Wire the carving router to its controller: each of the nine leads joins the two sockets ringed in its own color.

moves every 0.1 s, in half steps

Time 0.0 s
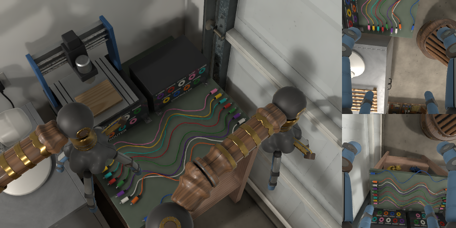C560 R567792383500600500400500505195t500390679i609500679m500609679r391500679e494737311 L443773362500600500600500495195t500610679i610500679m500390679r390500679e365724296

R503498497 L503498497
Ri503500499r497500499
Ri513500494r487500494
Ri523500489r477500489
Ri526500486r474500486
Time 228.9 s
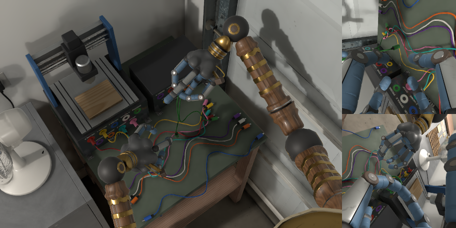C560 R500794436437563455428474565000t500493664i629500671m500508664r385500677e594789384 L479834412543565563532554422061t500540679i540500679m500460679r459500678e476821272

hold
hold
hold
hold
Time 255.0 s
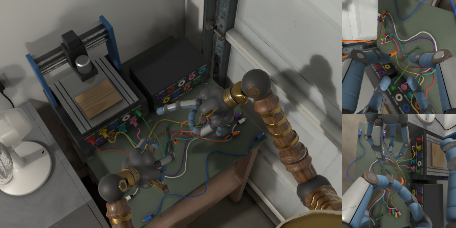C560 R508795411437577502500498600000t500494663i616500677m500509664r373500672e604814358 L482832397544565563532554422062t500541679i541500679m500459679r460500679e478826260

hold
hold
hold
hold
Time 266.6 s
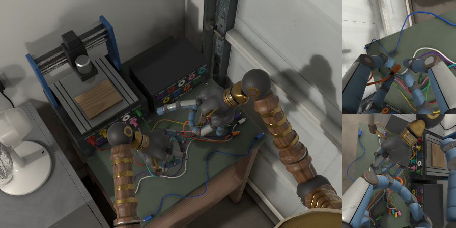C560 R508795411437577502500498600000t500494663i616500677m500509664r373500672e604814358 L498847406565575510468539413030t500523679i527500679m500473679r475500679e468802296

Lt500494500i495500500m500505500r506500500
Lt500494500i495500500m500505500r506500500
Lt500494500i494500500m500506500r506500500
Lt500494499i494500499m500506499r507500499
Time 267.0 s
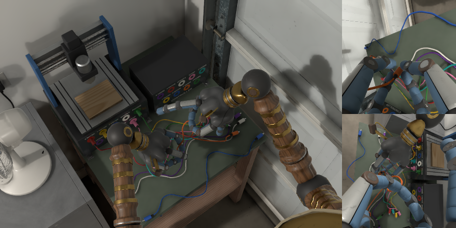C560 R508795411437577502500498600000t500494663i616500677m500509664r373500672e604814358 L498847406565575510468539413017t500516679i521500679m500479679r481500680e468802296

Lt500494499i494500499m500501499r502500499
Lt500495500i495500500
Lt500501500i495500500
Li495500500
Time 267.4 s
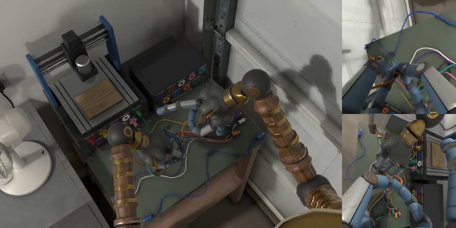C560 R508795411437577502500498600000t500494663i616500677m500509664r373500672e604814358 L498847406565575510468539413013t500511679i515500679m501479679r483500679e468802296

Li494500500
Lt500491495i489500493m499511494r512500493
Lt500482491i478499485m500523487r524500486
Lt500477486i470500476m500530480r532499478
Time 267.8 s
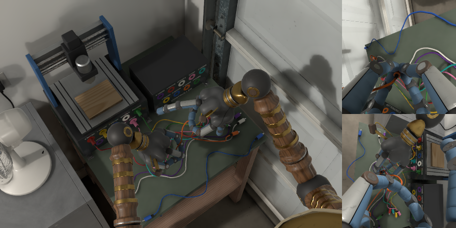C560 R508795411437577502500498600000t500494663i616500677m500509664r373500672e604814358 L498847406565575510468539413009t500509677i511500678m500481678r484501678e468802296

Lt500480487i471500478
Lm500530480
Li473501479
hold
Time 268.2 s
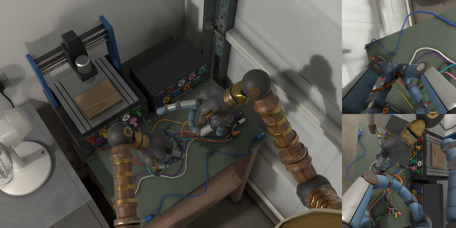C560 R508795411437577502500498600000t500494663i616500677m500509664r373500672e604814358 L498847406565575510468539413008t500508677i511499678m500481678r485500678e468802296

hold
Lt500490494i485501491m500516491r516500491
Lt500501500i499500500m500501500r500500501
Li501500500m500499500r499500500
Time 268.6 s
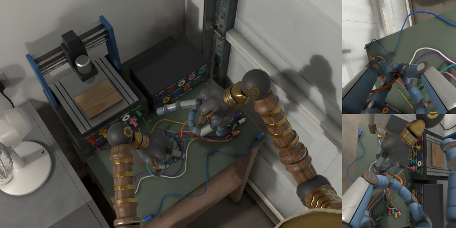C560 R508795411437577502500498600000t500494663i616500677m500509664r373500672e604814358 L498847406565575510468539413009t500509678i512500678m501480678r484500679e468802296

Lt500501500i501499500m500499500r499500499
Lt500501499i502499499m500499499r499500498
Lt500502499i502500499m500498499r498500499
Lt500510500i507500500m500493500r493500500
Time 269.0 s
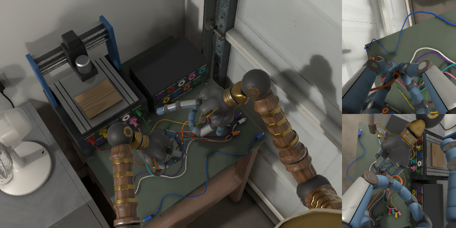C560 R508795411437577502500498600000t500494663i616500677m500509664r373500672e604814358 L498847406565575510468539413014t500511677i515499678m501478678r482500678e468802296

Lt500510502
Li506500501r496500501
Lt500503501m499500501r500500501
L500496500498502510500m499502500
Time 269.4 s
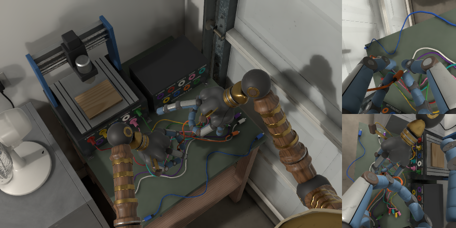C560 R508795411437577502500498600000t500494663i616500677m500509664r373500672e604814358 L498847406565575510468539413030t500521679i521499678m500472679r476500679e468802296

L502494504492504527500t500501500m500504500
L502492505493502529500t500495500i496501500m500504500r505500500
L503494501496500517500t500495500m500504500r505500500
Lt500495500i495500500m500505500r506500500
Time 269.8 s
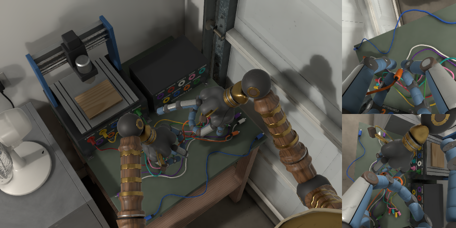C560 R508795411437577502500498600000t500494663i616500677m500509664r373500672e604814358 L498846407552585506461529413023t500518679i519500679m500476679r479501680e468799299

Lt500495500i495500500m499500500r501499499
Lt500495500i495500500m499499500r500499499
Lt500495500i495500500
Lt500495500i495500500
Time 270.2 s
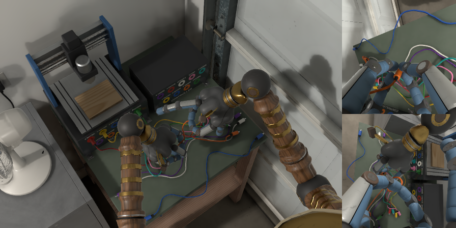C560 R508795411437577502500498600000t500494663i616500677m500509664r373500672e604814358 L498846407552585506461529412017t500512679i514500679m500475679r480501679e468799299

Lt500495500i494500500
Lt500495500i494500500
Lt500498499i497501498m500503499r502499499
Lt500496497i494501495m500506497r506499497
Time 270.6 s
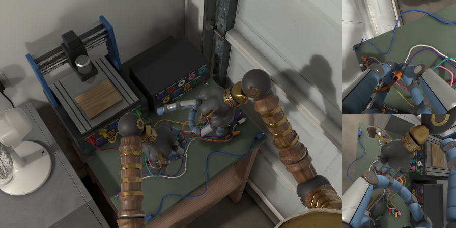C560 R508795411437577502500498600000t500494663i616500677m500509664r373500672e604814358 L498846407552585506461529412014t500509680i512498681m500475679r480500679e468799299

hold
Lt500496498i493502497m499506498r506499498
Lt500494497i489503495m499509497r509499496
Lt500487492i479503488m499518491r519499490
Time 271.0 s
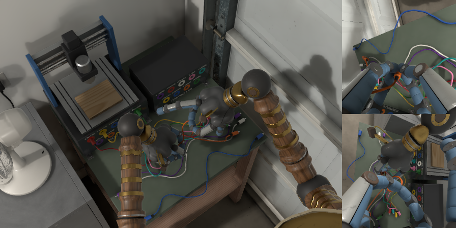C560 R508795411437577502500498600000t500494663i616500677m500509664r373500672e604814358 L498846407552585506461529412009t500508679i511497679m502479678r483501678e468799299

Lt500480487i470503479m498526484r527498482
Lt500484490i476503484m498520488r521498487
Lm497520489
hold
Lr520497488
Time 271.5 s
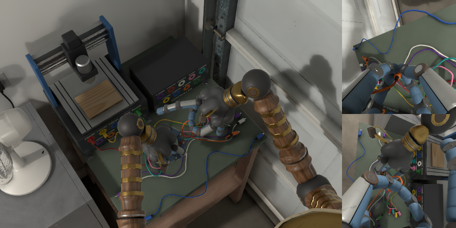C560 R508795411437577502500498600000t500494663i616500677m500509664r373500672e604814358 L498846407552585506461529412007t500507678i510497679m502480677r484502678e468799299

hold
Lt500492496i488502493m499510495r510498495
Lt500501500i499500500m500501500r501500500
Li501500500m500499500r499500500
Lt500501499i501500499m500499499r499500499
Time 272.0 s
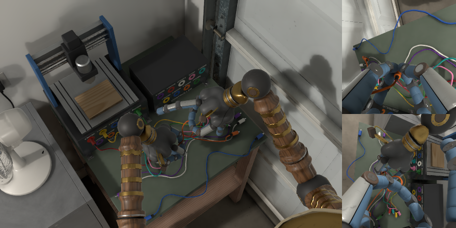C560 R508795411437577502500498600000t500494663i616500677m500509664r373500672e604814358 L498846407552585506462529412011t500509679i512497680m502479678r482503678e468799299

Lt500501499i501500499m500498499r498499499
Lt500502499i502500499m500498499r498499499
Lt500510500i510502500m499490501r491499500
Lt500512501m498491501r491499501
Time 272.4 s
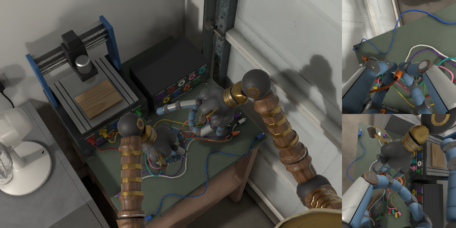C560 R508795411437577502500498600000t500494663i616500677m500509664r373500672e604814358 L498846407552585506461529412023t500515678i517498679m502473678r477502677e468799299

Li507502500m498494501r494499501
Li503502500m499499501r499499501
L500496500498502505500m499502501r502499501
L502490505495502518500m500504500r503499500
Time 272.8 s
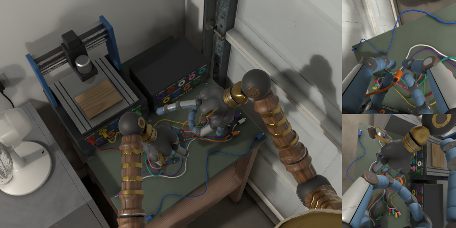C560 R508795411437577502500498600000t500494663i616500677m500509664r373500672e604814358 L498846408549587504460527412032t500522679i522500679m500470679r475500679e468799300

L502488505495502519500t500495500i495500500m500504500r504499500
L503492501499502512500m500505500r505500500
Lt500495500i495500500m500505500r505500500
Lt500494500i495500500m500505500r505500500
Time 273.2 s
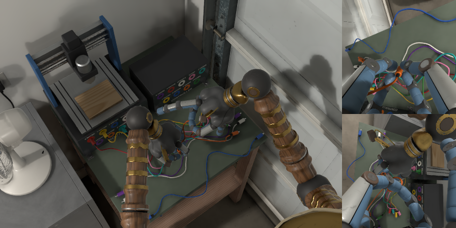C560 R508795411437577501500498600000t500494663i616500677m500509664r373500672e604814358 L498845409542591502457522412021t500516679i517500679m500476679r480500679e469796303

Lt500495500i495500500m500505500r505500500
Lt500494500i495500500m500505500r505500500
Lt500494500i494500500m500506500r506500500
Lt500494499i496500499m500501499r501500499
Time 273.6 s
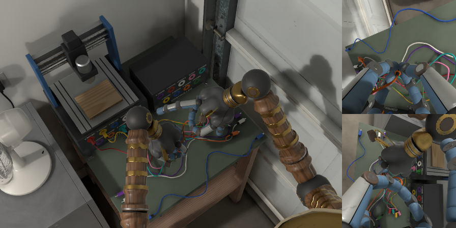C560 R508795411437577502500498600000t500494663i616500677m500509664r373500672e604814358 L498845409543590502457522412011t500511680i513499680m500480680r484500680e469796303

Lt500492495i488500493m500512493r512500493
Lt500485489i476501483m500524485r524500484
Lt500484489i475502483m500526485r525500484
Lt500486490i478502485m500523486r522499486
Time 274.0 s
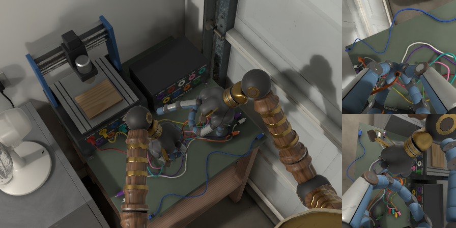C560 R508795411437577502500498600000t500494663i616500677m500509664r373500672e604814358 L498845409543590502457522412008t500509678i511499679m500481678r485501678e469796303

Lt500486491m500522487
hold
hold
R508496503501508502500t500506494i503500499m500489491r496500497
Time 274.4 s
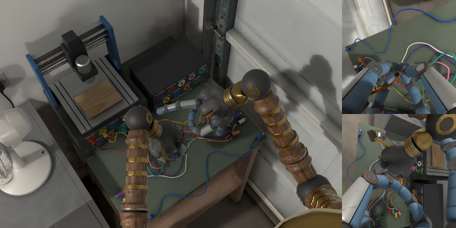C560 R508795412437577502501498600000t500494663i616500677m500509664r373500672e604814358 L498845409543590502457522412008t500509678i512499679m501481678r485501678e469796303

R516492511503518503500t500496497i514500493m500500495r495500496 L497496497502502504500
R525484517505528507500t500485499i517500491m500512499r487500490 L484488503507512521500
R533474525506538508500t500484500i520500487m500517501r486500490 L467480510514522537500
R541466532506548508500t500486502i515500489m500515503 L460476513518526547500t500485490i476502484m499523486r523498485e482482508
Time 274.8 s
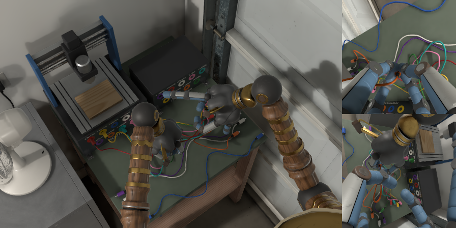C560 R515791418436574520525496597023t500479662i636500666m500521662r365500667e605817353 L493843411525597506444519420008t500509678i511499679m501481678r485501678e468795304

R544460540507554510500i513500490 L459478511519526548500t500484489i475502483m499525485r524498484
R547458543507556512500m500503500r495500496 L457480512519526548500t500483489i474502482m499526484r526498483
R547458543507556512500r495500495e499506487 L457480512519526548500t500481487i471502479m499529481r528498481
R547458543507558512500r495500495e498502495 L457484510522526549500t500480487i470502478m499530480r530498480
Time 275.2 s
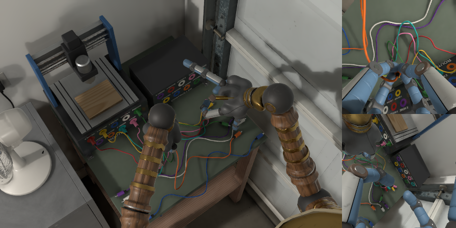C560 R525782429444567549563496577032t500474663i646500658m500526663r359500662e605819349 L482839414491598519424506435008t500509678i511499678m501482678r486501678e464794303

R544460540507554510500r495500496 L457492510521528548500
R525474522505534507500r497500497 L457504510519528548500
Rr495500496 L454514509519526548500
L453524508519526548500
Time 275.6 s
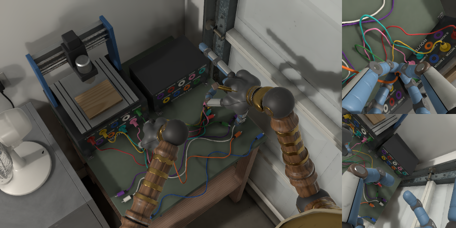C560 R531778434453563561578498562032t500474663i646500658m500526663r355500659e604820349 L471840418463585537414484451008t500509678i511499678m501482678r486501678e460798297

R498498496502500499500 L449528507521526548500
L449530507521526548500
L450532507521526548500
L452534506519524544500r529497480e477522458
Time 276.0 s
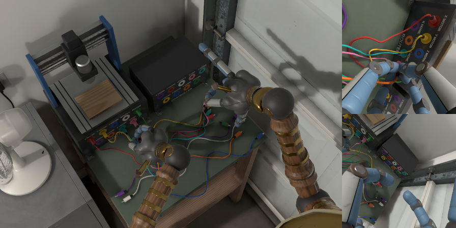C560 R530778434453563562578497562032t500474663i646500658m500526663r354500658e604820349 L460846421446562558416460465008t500509678i511499678m501482678r486501678e455804287

L451536504518522540500
L450538500516520537500
L454540499514518531500
R500498496 L455540496511516526500
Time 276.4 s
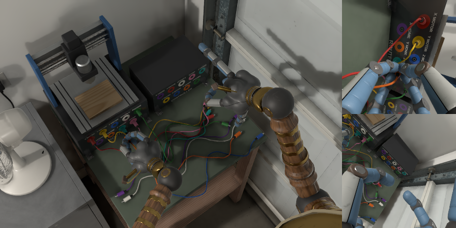C560 R530778434453563562578497562032t500474663i646500658m500526663r354500658e604820349 L449854423442540571424442471008t500509678i511499678m501482678r486501678e451808278

L456540493510514524500
L456540493510512524500t500480486i470501478r530499479
L458538494510512522500
L474524496506508513500
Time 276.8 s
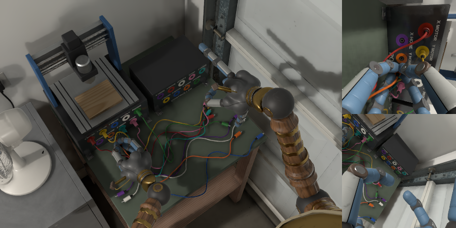C560 R530778434453563562578497562032t500474663i646500658m500526663r354500658e604820349 L440862423444525579432432473008t500509678i511499678m501482678r486501678e449810273

hold
hold
hold
L492498506
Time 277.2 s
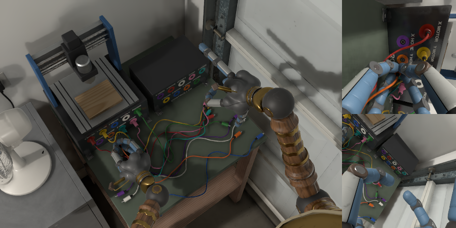C560 R531778434453563562578497562032t500474663i646500658m500526663r354500658e604820349 L440862423444525579432431473008t500509678i511499678m500482678r486501678e449810273

L485496515
L482496519
L482496519
L484496518
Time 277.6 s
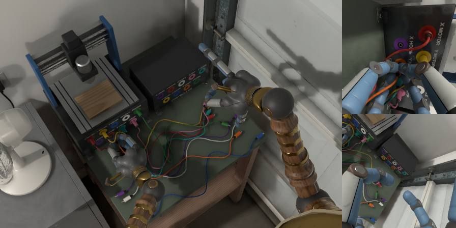C560 R530778434453563562578497562032t500474663i646500658m500526663r354500658e604820349 L436862428444524579432431473007t500509678i511499678m500482678r486501678e449808277

L487498515
L492498508
hold
hold
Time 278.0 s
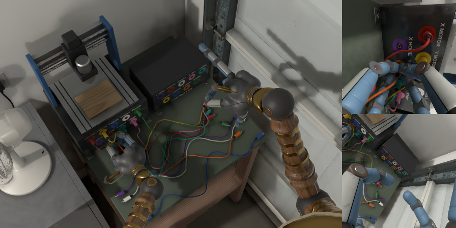C560 R531778433453563562578497562032t500474663i646500658m500526663r354500658e604820349 L435862429444524579432431473007t500509678i511499678m500481678r486501678e449807279

L493500505
L491502508
L490502511
L489502514
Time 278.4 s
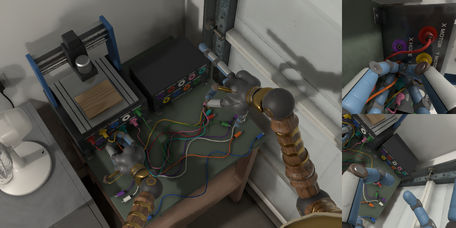C560 R531778433453563562578497562032t500474663i646500658m500526663r354500658e604820349 L435862429444524579432431473007t500509677i511499678m500481678r486501678e450806280

L486502517497500497500
L484500522493500494500
L484502524497494499500
L485504526506490504500
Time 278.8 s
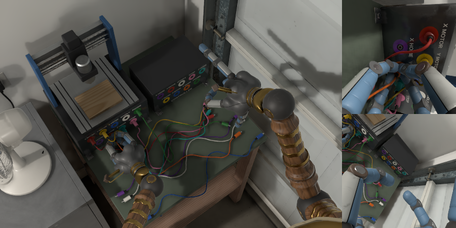C560 R531777433453563562578497562032t500474663i646500658m500526663r354500658e604820349 L434862430441526577433432472007t500508677i512499678m501481678r487501677e451805282

L483506525510498507500
L479508522510510507500
L476504519501514502500e478484505
L474500520491514495500
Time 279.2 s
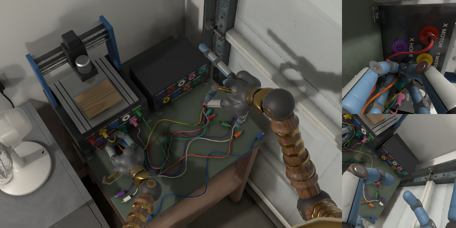C560 R531777433453563562578497562032t500474663i646500658m500526663r354500658e604820349 L434863430446522581433431473007t500509677i511499678m500482678r486502677e450805281

L478500525493504494500
L483500525497492499500
L485502526498490501500
hold
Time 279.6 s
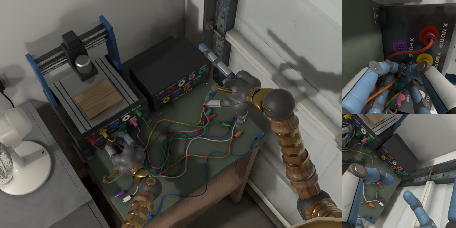C560 R531777433453563562578497562032t500474663i646500658m500526663r354500658e604820349 L434863430444524579433431473007t500508677i511500678m501481678r487502677e450805282

hold
hold
L491500510
L501498497
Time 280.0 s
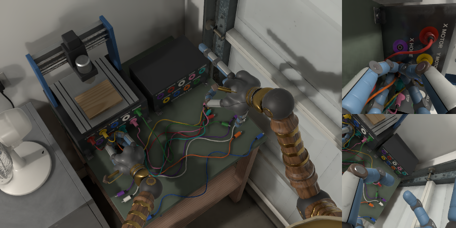C560 R530778434453563562578497562032t500474663i646500658m500526663r354500658e604820349 L434862430444524579433431473007t500508677i511500678m501481678r486502677e449805281

L503498497
L504498498
hold
hold
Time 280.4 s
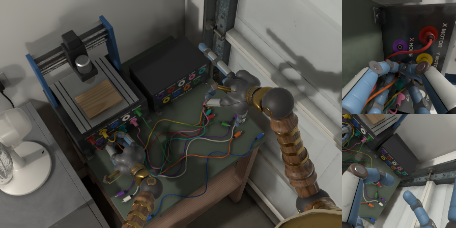C560 R530778434453563562578497562032t500474663i646500658m500526663r354500658e604820349 L434862429443524579433431473008t500509677i511500678m500481678r486502677e449806280

L496498506
L492500512t500481488r529498481
Lt500488492i479501485m500523486r521498487
L494500507t500501498i495501495m500510495r506498496
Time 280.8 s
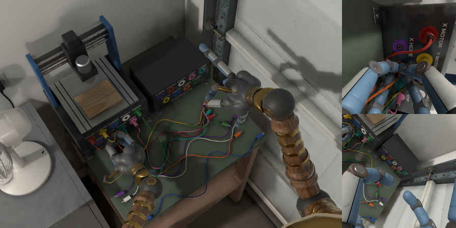C560 R531777433453563562578497562032t500474663i646500658m500526663r354500658e604820349 L434862430443524579433431473008t500509677i512500678m501481678r486502677e450805281

L496500502t500511501i508500500m499500500r495498501
L499498498t500512502i509500501m499498501r493498502
L500498496t500511503i509499502m499497501r492497503
L503496492t500503501i507499502r494497502
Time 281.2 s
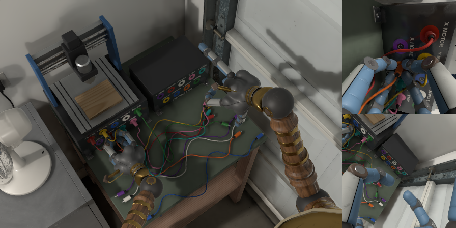C560 R530778434453563562578497562032t500474663i646500658m500526663r354500658e604820349 L435863430444524579433431473023t500522679i521500678m500479679r480500679e449806281

L516488476501500497500m500499500r495498501
L528480459501498497500r497499501
L531468451499494494500i499500500m500501500r500500501
R499504492499498498500t500503500m500497500 L531460451498490490500i498500500r502501500
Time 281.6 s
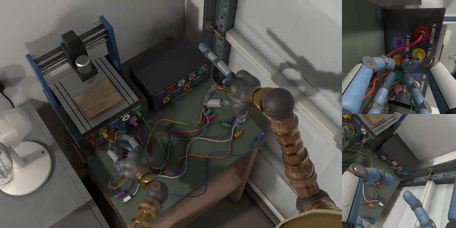C560 R530778433453563562578497563032t500474663i646500658m500526663r354500658e604820349 L440858422442527577431434472022t500521679i523500679m500479679r477499680e448810273

R491532474495488489500t500505500m500495500 L527452453497484484500i497500500r503501499e501512478
R483562453490478478500t500505500m500495500 L526446454497478477500t500503500i501500500m500497500r499501499
R481576443489472474500t500505500m500495500 L519444454496472471500t500508500i508500500m500491500r492500500
R480578441489472474500t500505500m500495500 L517446453494468466500t500513500i513500500m500486500r486500500
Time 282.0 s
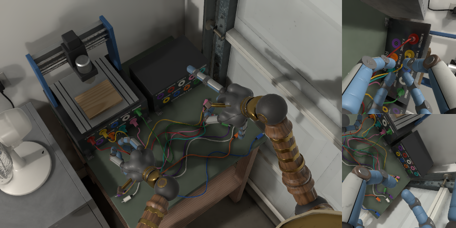C560 R527792423454574549565490575020t500481663i646500658m500520663r354500658e603822344 L445847411437541566425447461033t500527679i526500679m500474679r474500679e449813268

R480576441488472473500t500503498i499500501m500496498r501500501e496510482 L512448453494464461500t500516500i517500500m500483500r483500500
R479576442488472473500t500501500i500500499m500498500r500501500e496506486 L509452452494462461500
R479578443486472473500m500499500e494508485 L509454450491462460500
R479578442487472475500t500500501i501500499e491508484 L507452451491462460500
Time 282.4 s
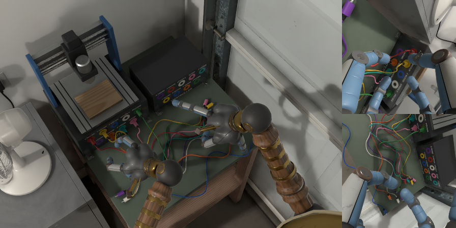C560 R523810411461586533545487588015t500483663i645500658m500517663r354500658e601825338 L447837400438563546425467443061t500540679i540500679m500460679r460500679e453813272

R478576440487472475500 L508452453493462459500
R478576440488472473500r500499500e502500499 L509452450493462459500
R478576440488472473500e526490519 L507452451491462460500
R481576443487472475500e537482534 L506456454490464463500
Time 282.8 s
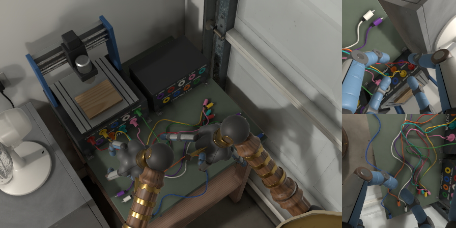C560 R518828397474595518522488597014t500483663i646500657m500517663r354500658e602826337 L449828390450582526436485425061t500540679i541500679m500460679r459500679e455810278

R481574443487472475500e533480540 L505472472494478476500
R480572441488474477500e522480540
R478568440488476479500e510482537
R477564438488476479500e498482536
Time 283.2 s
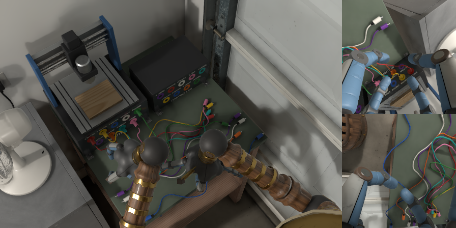C560 R514844385489599506501494600014t500483663i646500657m500517663r354500658e608822344 L450826387454586521440487421061t500540679i541500679m500460679r459500679e455809281

R477560438489478481500e492482536
R479554443490480483500e494474546
R488532464493486490500e497478538
hold
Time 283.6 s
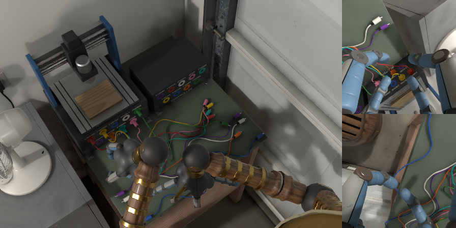C560 R511854375500600500489500599014t500483663i646500657m500517663r354500658e607818352 L449826387454586521440487421061t500540679i541500679m500460679r459500679e455808281

R499498498498500501500
hold
hold
hold
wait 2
